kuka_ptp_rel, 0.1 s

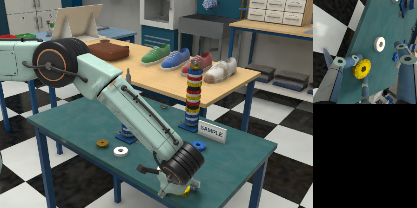R joints 65 74 53 48 74 -92, 353 -491 23, 47 46 -75, 87 -10 49, 94, tips 0 -16 147, 71 41 147, -58 34 147. Torso joints 279. Base. Camera -248 -930 612, 70 58 -41, 65 -76 2

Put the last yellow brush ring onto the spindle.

GRIP(74.9)
SET_middle({middle_x 6.1, middle_y -4.0, middle_z 1.0})
